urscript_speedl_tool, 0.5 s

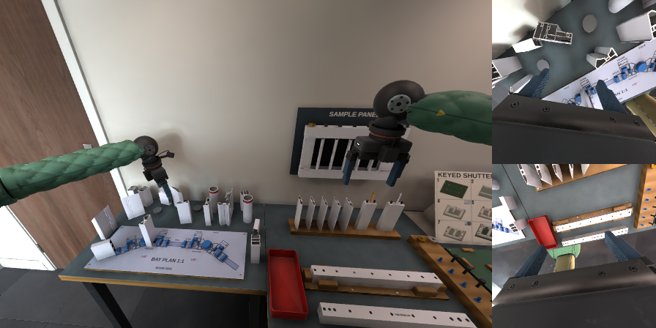R 338 268 420, 0 100 0, 100 0 -7, 110. L -360 463 651, 10 99 9, 68 0 -74, 89. Base. Camera 642, 0 46 89, 100 0 0

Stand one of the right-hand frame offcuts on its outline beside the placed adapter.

speedl(in_tool([0.001, 0.001, 0.001, 0.00, 0.00, 0.00]), a=5) # right
rq_move(0) # right
speedl(in_tool([0.139, -0.101, 0.058, 0.02, 0.03, -0.18]), a=5) # left
rq_move(50) # left
set_base([0.000, 0.000, 0.000])
